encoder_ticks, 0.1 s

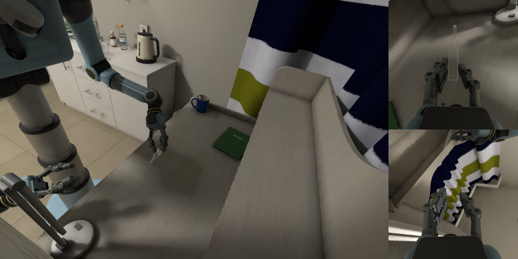R joints -26 1 84 134 -68 69, 301 -94 175, 65 68 33, -75 50 44, 30. L joints -12 12 99 66 -51 -95, 430 159 122, 58 -65 -48, -81 -43 -39, 22. Torso joints 571. Camera 719 -240 644, -28 72 -63, 89 44 12
1755,2062,3009,3570,1277,2838,30,1916,2186,3179,2803,1465,972,22,571

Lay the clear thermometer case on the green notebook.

1756,2061,3008,3570,1276,2837,30,1951,2217,3171,2705,1468,1146,0,571
